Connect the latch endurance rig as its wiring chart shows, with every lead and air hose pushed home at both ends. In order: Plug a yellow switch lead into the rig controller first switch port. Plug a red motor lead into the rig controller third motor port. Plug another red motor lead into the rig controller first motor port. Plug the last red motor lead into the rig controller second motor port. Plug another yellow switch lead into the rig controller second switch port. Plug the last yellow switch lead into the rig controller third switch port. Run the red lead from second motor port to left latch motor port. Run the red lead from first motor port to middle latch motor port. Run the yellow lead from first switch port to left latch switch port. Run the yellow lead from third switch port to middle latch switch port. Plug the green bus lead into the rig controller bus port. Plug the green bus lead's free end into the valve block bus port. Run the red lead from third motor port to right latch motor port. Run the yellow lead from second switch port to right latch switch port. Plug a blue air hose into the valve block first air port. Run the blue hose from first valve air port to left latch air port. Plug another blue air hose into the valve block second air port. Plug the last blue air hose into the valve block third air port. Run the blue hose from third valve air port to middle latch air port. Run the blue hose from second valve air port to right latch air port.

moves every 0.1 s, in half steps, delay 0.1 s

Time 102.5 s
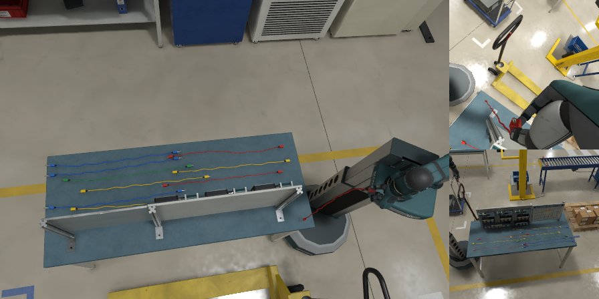C568 R676793329485582555495555417001t516535623i516557625m507545563e759761357

hold
hold
hold
hold
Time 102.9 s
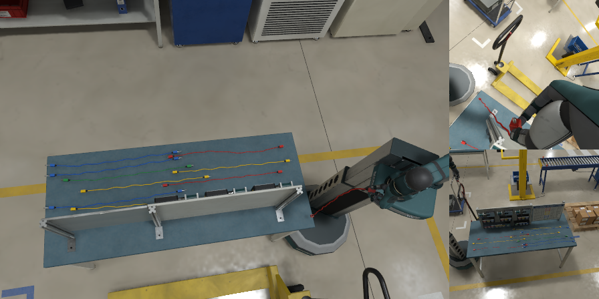C568 R676793329485582555495555417001t516535623i516557625m507545563e759761357

hold
hold
hold
hold
